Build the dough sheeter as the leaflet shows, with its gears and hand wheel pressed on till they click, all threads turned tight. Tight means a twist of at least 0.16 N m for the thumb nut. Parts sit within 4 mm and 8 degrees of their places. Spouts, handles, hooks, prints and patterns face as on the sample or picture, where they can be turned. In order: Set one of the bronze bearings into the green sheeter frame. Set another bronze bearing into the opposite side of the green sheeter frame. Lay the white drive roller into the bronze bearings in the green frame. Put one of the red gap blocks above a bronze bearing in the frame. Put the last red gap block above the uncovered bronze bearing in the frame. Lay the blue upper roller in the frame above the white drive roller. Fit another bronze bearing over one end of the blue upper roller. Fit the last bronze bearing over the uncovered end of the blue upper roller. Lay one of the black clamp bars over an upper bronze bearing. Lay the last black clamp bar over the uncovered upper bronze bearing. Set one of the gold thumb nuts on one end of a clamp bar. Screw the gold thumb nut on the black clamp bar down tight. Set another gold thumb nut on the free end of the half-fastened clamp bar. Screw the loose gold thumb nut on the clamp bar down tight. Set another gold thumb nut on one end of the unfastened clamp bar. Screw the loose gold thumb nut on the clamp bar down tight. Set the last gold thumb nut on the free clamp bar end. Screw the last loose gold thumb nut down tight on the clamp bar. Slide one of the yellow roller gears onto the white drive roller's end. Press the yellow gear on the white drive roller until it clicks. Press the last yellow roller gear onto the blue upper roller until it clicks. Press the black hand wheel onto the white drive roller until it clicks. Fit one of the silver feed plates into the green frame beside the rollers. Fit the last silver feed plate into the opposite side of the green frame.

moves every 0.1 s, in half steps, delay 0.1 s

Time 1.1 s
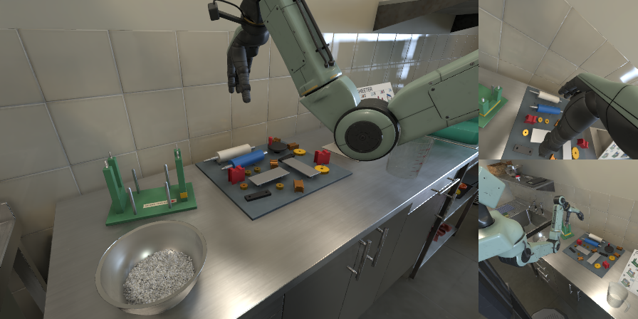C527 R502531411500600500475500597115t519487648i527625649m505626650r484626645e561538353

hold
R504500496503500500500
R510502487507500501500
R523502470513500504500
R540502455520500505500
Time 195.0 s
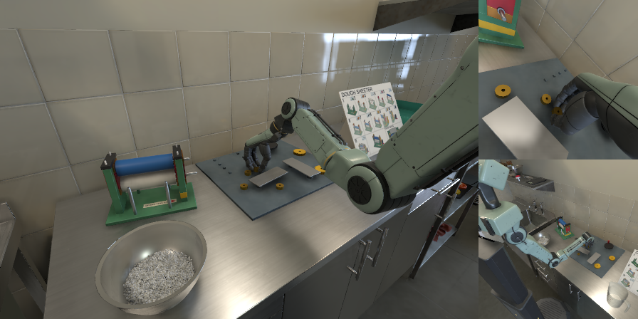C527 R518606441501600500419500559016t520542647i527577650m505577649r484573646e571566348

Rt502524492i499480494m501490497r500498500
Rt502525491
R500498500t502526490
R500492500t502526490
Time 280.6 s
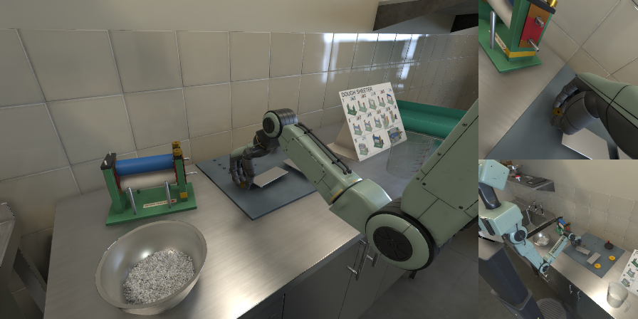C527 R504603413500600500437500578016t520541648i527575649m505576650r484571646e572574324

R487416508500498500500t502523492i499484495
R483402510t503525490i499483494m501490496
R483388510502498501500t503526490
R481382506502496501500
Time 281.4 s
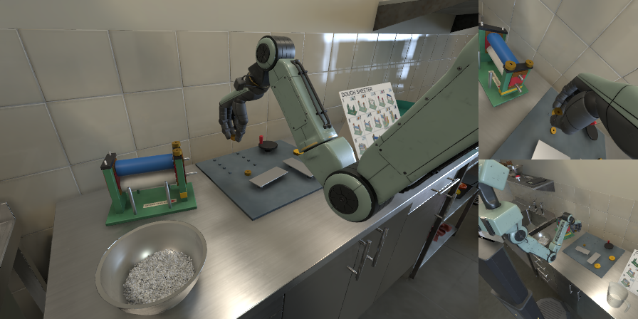C527 R496560415498600503434497575016t519541648i527575649m505576650r484571646e557564344

R391468495498476499500
R382492490500474500500t503522492i499485495m500491496
R381506485500474500500
R382514476500476500500
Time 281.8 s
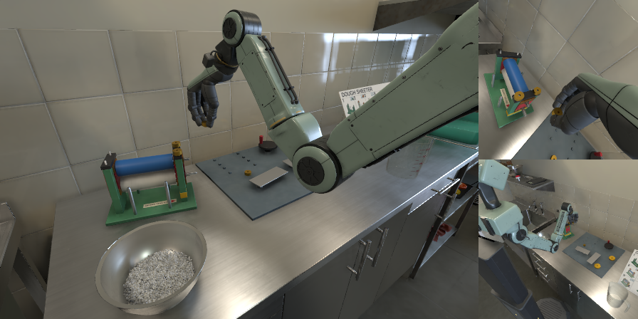C527 R473552413499600502422499562016t519541648i527575650m505576650r484571646e542554352

R384514470500476500500t502521493
R386514461499476502500
R387516455500478503500
R392516449500478503500
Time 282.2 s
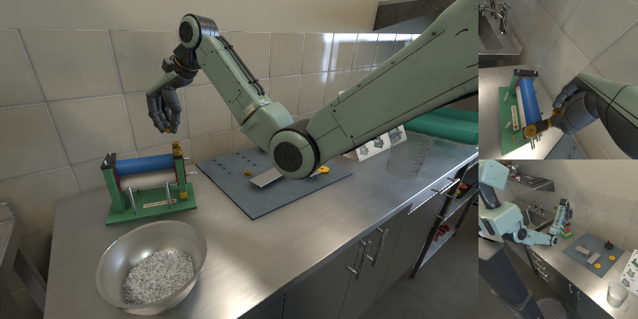C527 R448554407501600500412501547016t519540648i527575650m505575649r484571646e530546352

R395516444500478503500
R402512441500480503500
R414506442499482502500
R436506452499484502500
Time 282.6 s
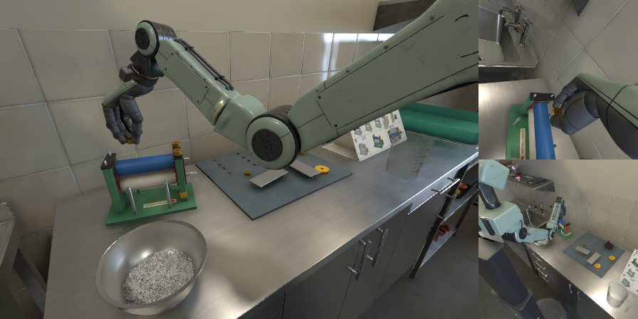C527 R425557395501600500405501532016t519540648i527575650m505575649r484571646e519539348

R460514467500490503500
R481522482500496503500
R495524494t501518494i499488496m501493497
R500518500t501513496i499491497m501494498
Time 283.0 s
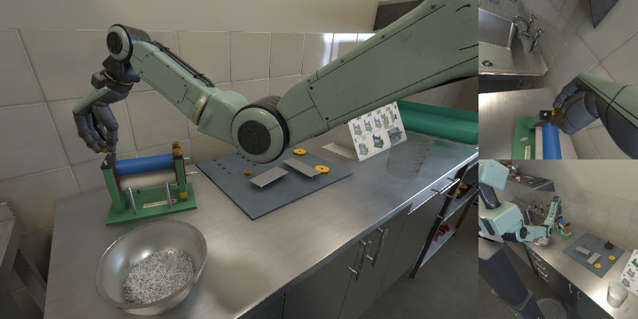C527 R414560387501600500403501524016t519540648i527575650m505575649r484571646e514535345

R500508503
Rt501514496
Ri500490497
hold
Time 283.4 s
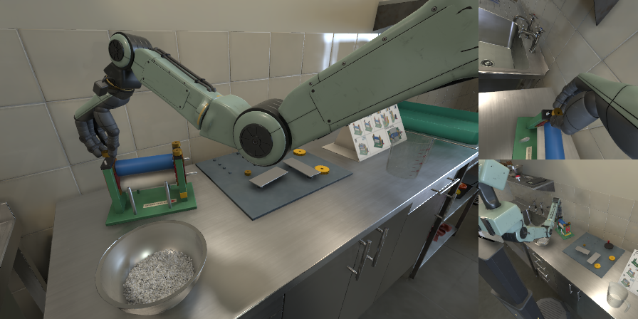C527 R414562387500600500403500524017t519539648i527575650m505575649r484571646e515536345

hold
R501500496
R500500490502500501500
R500500483503500502500
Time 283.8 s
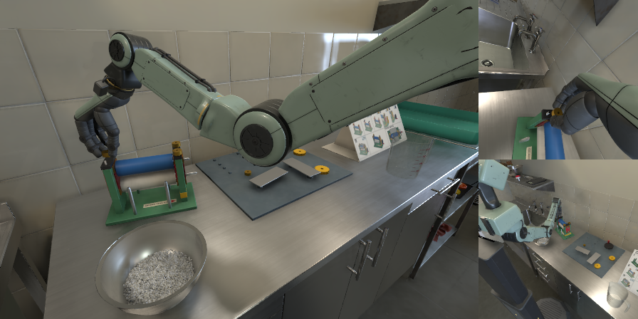C527 R414562387500600500403500524017t519539648i528575650m505575649r484571646e515536345

R501502478
R499506484502498501500
R499508494
R499508502t502517495i499489497
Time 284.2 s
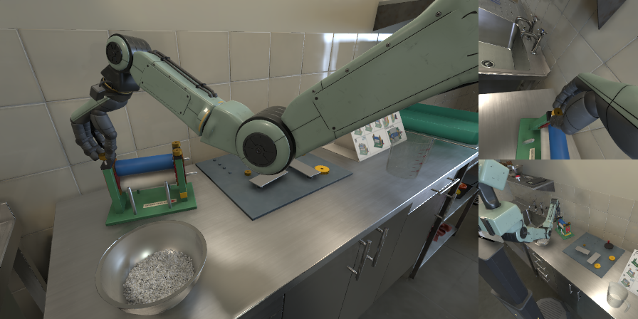C527 R414563383499600502403498523017t519539648i528575650m505575649r484571646e516539342

R498504503t502520493i499488496m501493497
R498500499t503522492i499487495m501492497
R500500497
R502502497
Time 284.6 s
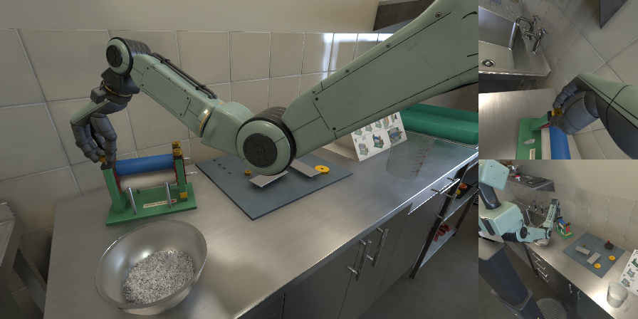C527 R414564383499600502403498523016t519540648i527574649m505575649r484571646e516539342

R506502499t503523492i499486496
R503500502t503524491i499485495m501491496
R502500504
R499500504t503523492
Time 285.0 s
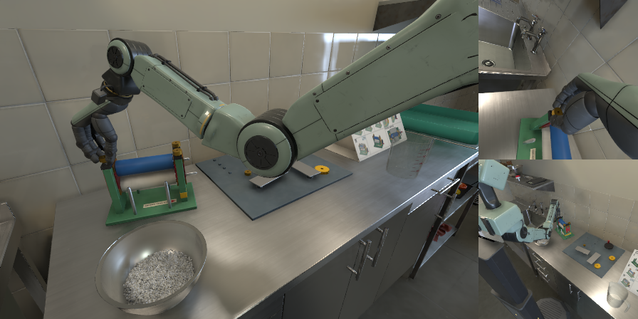C527 R414564383499600502403498523016t519540648i527575650m505576650r484571646e516540342

R498500503t502522492
R499504502
R501508498
R501508498
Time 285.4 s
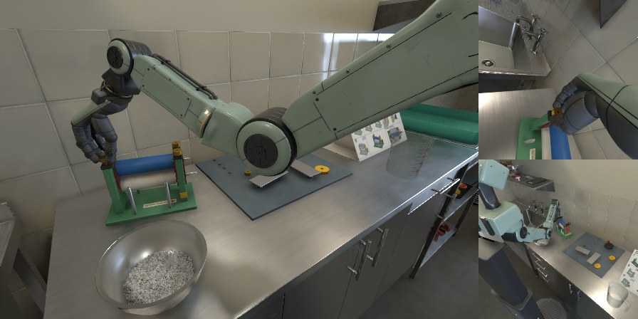C527 R414565383499600502403498523016t520540648i528575650m506576649r484571646e516539342

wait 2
Rt501517495i499489497m500493498
Rt500506498i500496499m500498499
Rt500499500i500501500m500501500
Rr500501500
Rt500499500m500501500r500502500
Ri500501500
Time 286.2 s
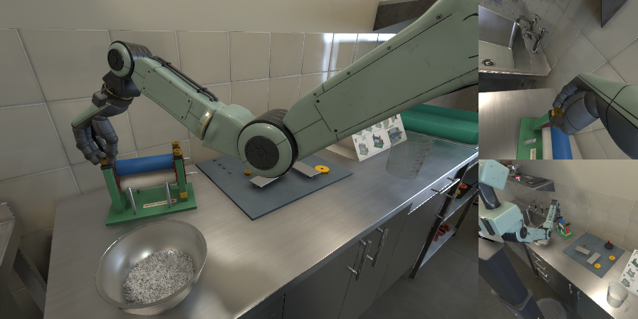C527 R414566383499600502403498523020t519538648i528577650m505577649r484572646e516540342

Rt500497500i500502500m500503500r500504500
Rt500491500i500507500m500508500r500508500
Rt500489500i499510500m500511500r500512500
Rt500492500i499507500m500506500r500510500
Ri500502500m500501500
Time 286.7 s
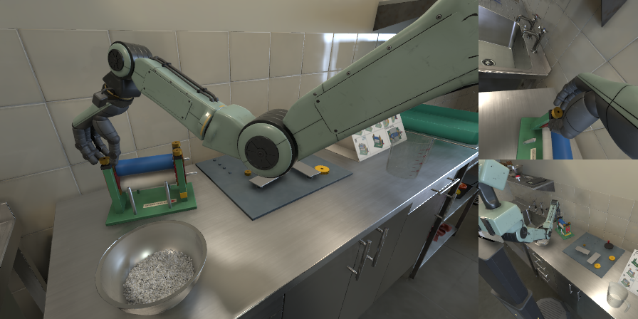C527 R414566383499600502403498523038t519529648i527585650m505586650r484582646e516540342

Ri500499500
R499498502
R494490505498500499500
R488482511497500498500
R483488510
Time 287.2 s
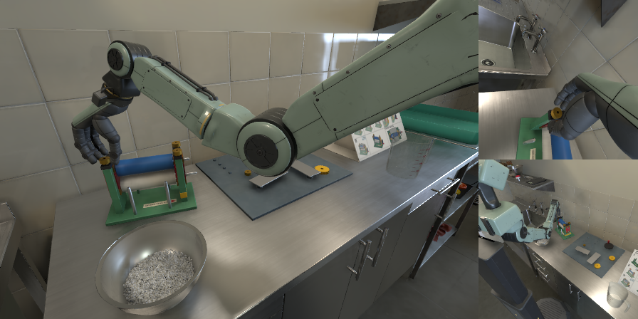C527 R414565384499600501403499523039t519527648i527585650m505586649r484586646e516539343

R480500503
R478504487
R474500474
R464502482t502505500
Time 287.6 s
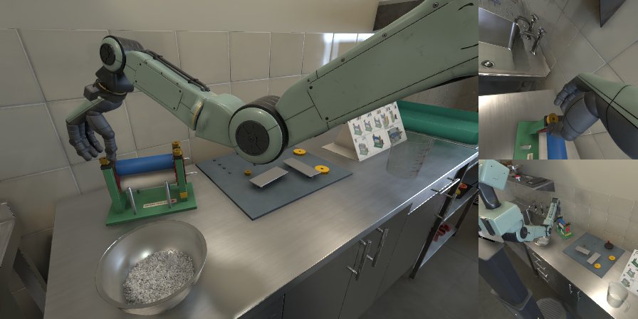C527 R410564384500600500403500523044t518523648i527585650m505586649r484586646e512534344

R457502502t502507500
R466504525t501508500
R483504542t499508500
R508500547
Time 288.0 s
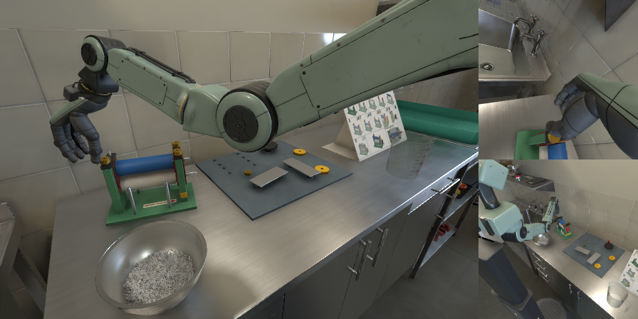C527 R402564383500600500403500523040t523526649i527585650m505586649r484586646e507527344

R528500537499500502500t497501500
R538498515t498497500
R542500493t498495500
R533502474t500495500
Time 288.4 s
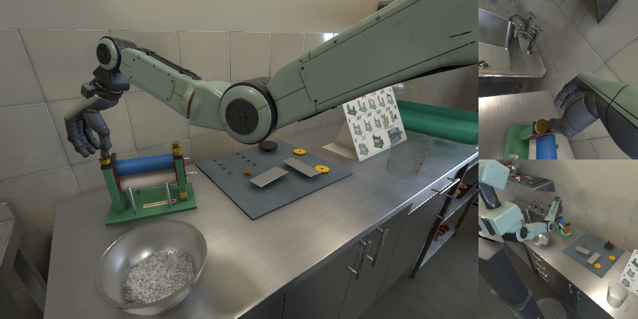C527 R406564391500600500403500523034t519532649i527585650m505586649r484586646e510528347

R516502463t501494500
R493504458
R474504464t503497500
R462502481t504500500
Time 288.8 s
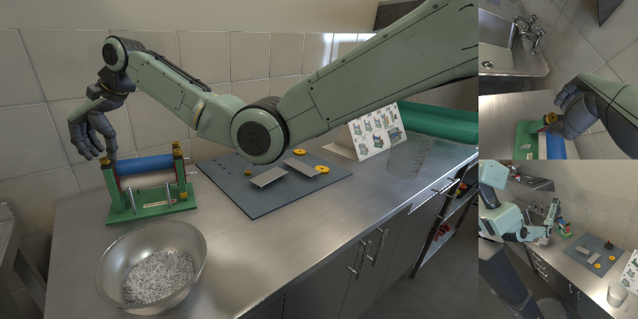C527 R410564384500600500403500523042t517525648i527585650m505586649r484586646e513535344

R457502502t504504500
R464502524t502506500
R481502541t500507500
R507502546t496506500
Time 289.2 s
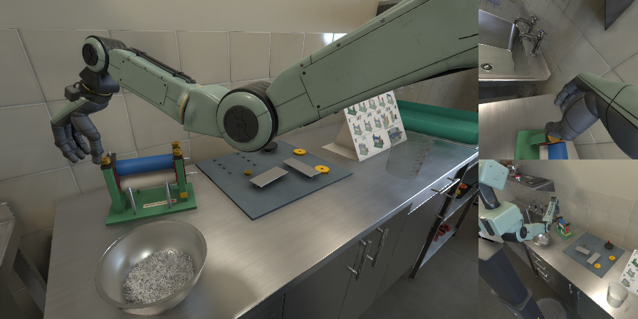C527 R402564383501600499403501523043t525523649i527585650m505586649r484586646e507527344

R527502538t493503500
R541502519t494500500
R546502498t494495501
R534502475t497495501
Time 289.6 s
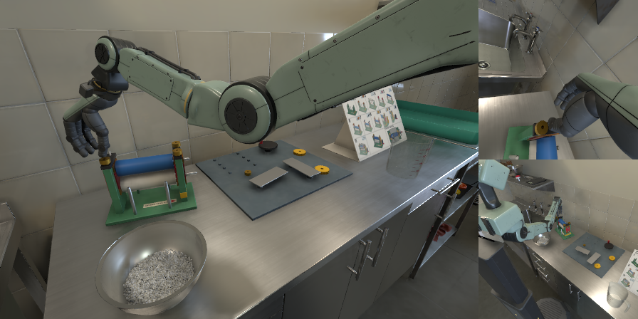C527 R406564390500600500403500523034t520532648i527585650m505586649r484586646e510528347

R518502461t499495501
R493502458t501496500
R474502464t504498500
R461502482t505501500
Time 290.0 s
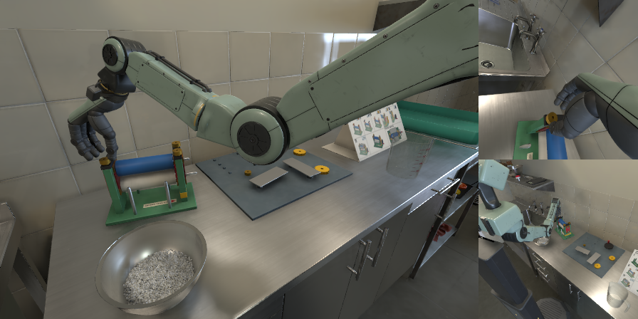C527 R410564384500600500403500523041t514525649i527585650m505586649r484586646e513535344

R457504502t505505500
R464504524t503508499
R481504541t500509499
R505504548t496507499
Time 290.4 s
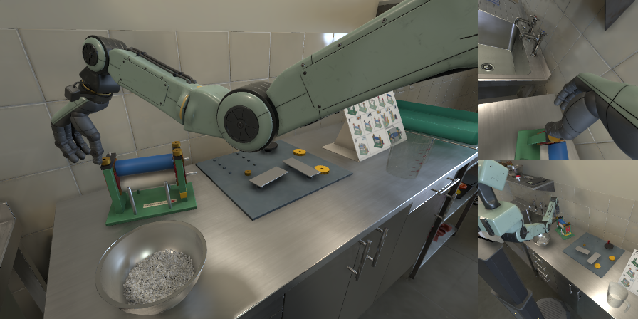C527 R403564383501600499403501523043t524523649i527585650m505586649r484586646e507527344

R526502540t494503499
R539500520t495500500
R544502497t495496501
R533502474t498495501
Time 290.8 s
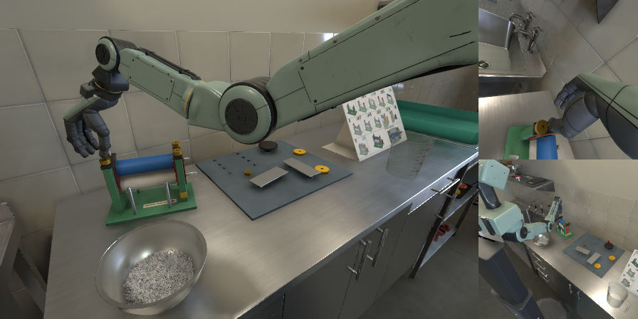C527 R406564390500600500403500523034t520532648i527585650m505586649r484586646e510528347

R515500462t500495501
R493502458t502495501
R474502464t504497500
R461502482t505500500
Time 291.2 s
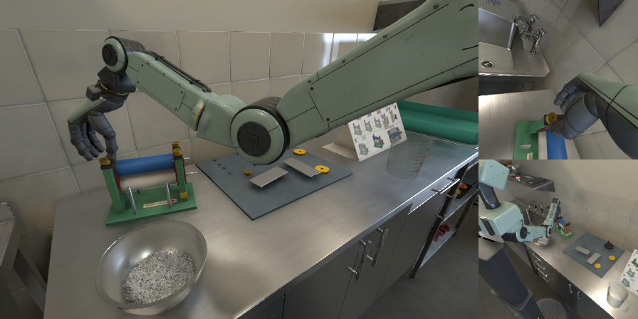C527 R410564384500600500403500523040t515526649i527585650m505586649r484586646e513535344

R456504503t505503500
R466504525t503506500
R481504541t500508499
R505502545t496507499
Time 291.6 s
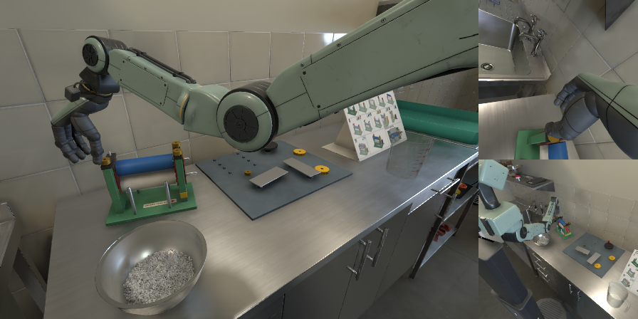C527 R403564383501600499403501523044t525522649i527585650m505586649r484586646e507527344

R526502543t492505499
R539502520t493500500
R544502497t494496501
R533502474t497496501
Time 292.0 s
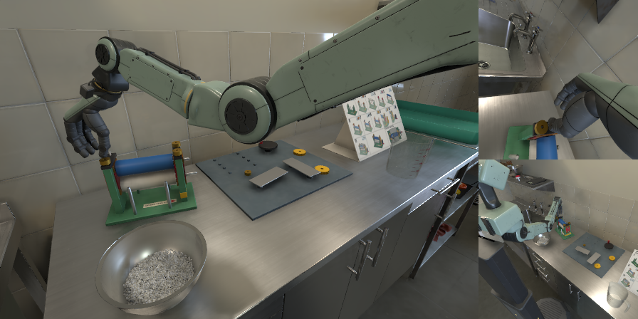C527 R406564390500600500403500523034t520532648i527585650m505586649r484586646e510528347

R518502461t500495501
R494502459t502496501
R474502464t504497500
R459502481t506500500
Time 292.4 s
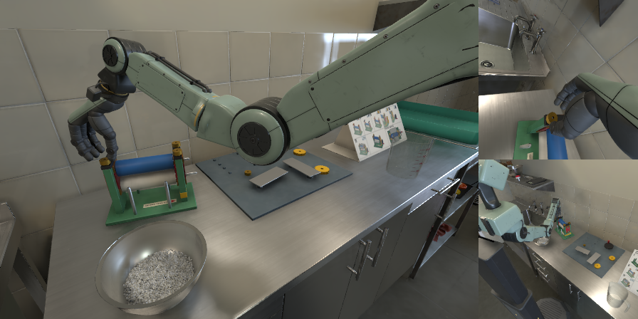C527 R411564384500600500403500523041t514525649i527585650m505586649r484586646e513535344

R456504501t508505500
R463504521t508510500
R475506536t506516499
R495508543t503521498
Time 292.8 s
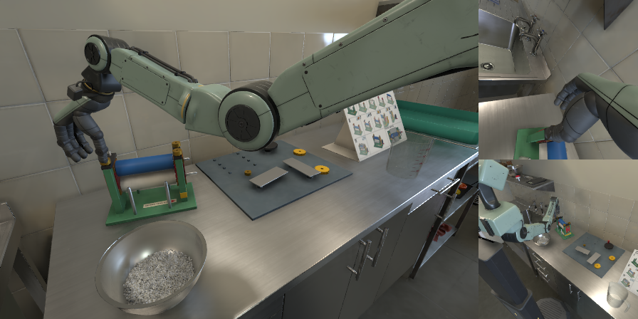C527 R404564383501600500403501523054t520512650i527585650m505586649r484586646e508527344

R514508539t497528498
R528508527t495530497
R535506510t493530496
R531504490t491526495
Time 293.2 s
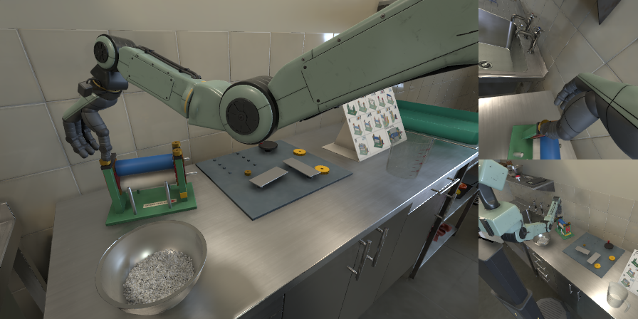C527 R407563388501600499403501523048t532518650i527585650m505586649r484586646e509528347

R522500476t488519496
R514502473t487513496
R513506482t490506498
R507512493t493501499
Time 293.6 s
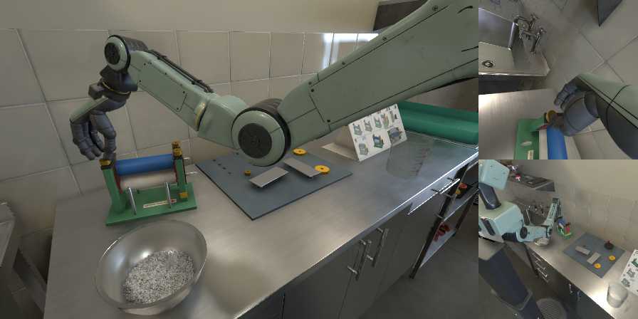C527 R413564385500600500403500523025t520541646i527585650m505586649r484586646e514536344

R503514500t497495501
Rt498490503
Rt499486504
Rt500483504
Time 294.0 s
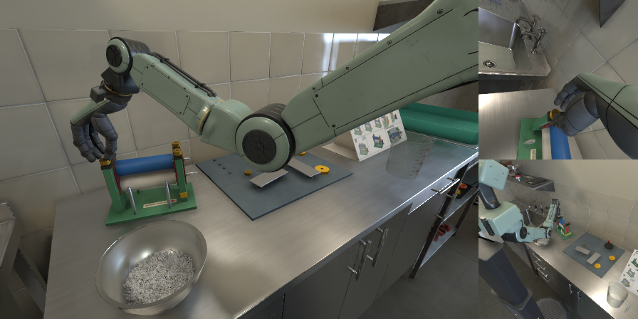C527 R414564383499600500403499523021t515545644i527585650m505586649r484586646e515538343

R502514501t501480504
R504512501t502478505
R504502501t503477504
R499478502t503496501
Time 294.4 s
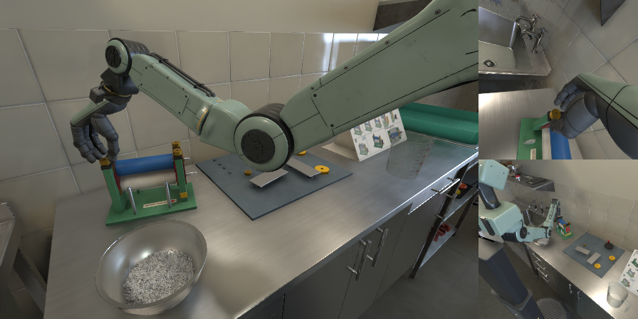C527 R414566383500600500403500523038t517528648i527585650m505586649r484586646e515538343

R498478499t502504499
R501494498
R501508498t500504499
R500516500t500502500
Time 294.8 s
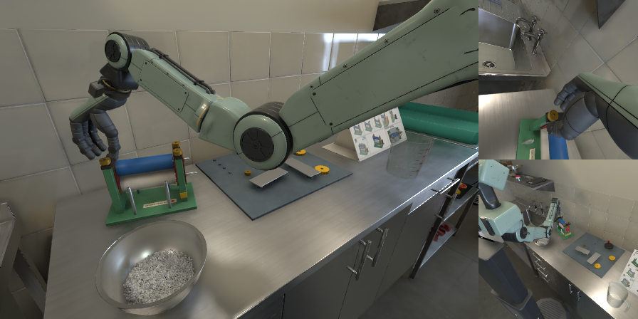C527 R414562383500600500403500523041t519525649i527585650m505586649r484586646e515537343

R500516500
R500514500
hold
hold
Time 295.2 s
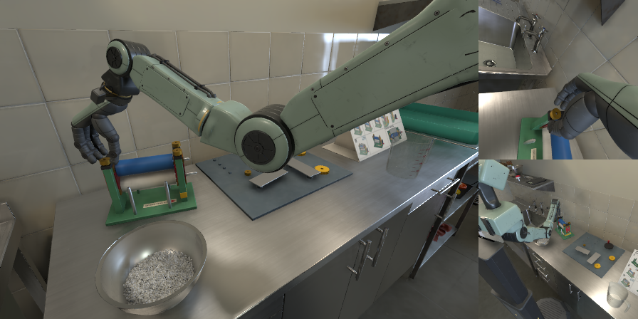C527 R414566383500600500403500523039t519527649i527585650m505586649r484586646e515538343

hold
R500500500500474500500
R502500501500446500500
R502500504500436500500
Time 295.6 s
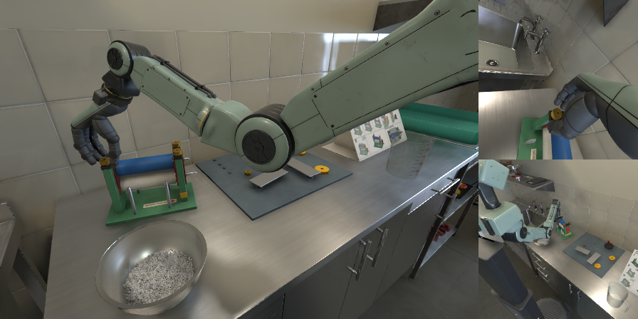C527 R414566383500600500401500515039t520527649i527585650m505586649r484586646e515537344

R502500504500434500500
R500498503499434502500
R502498501499446502500
R502498501500458500500
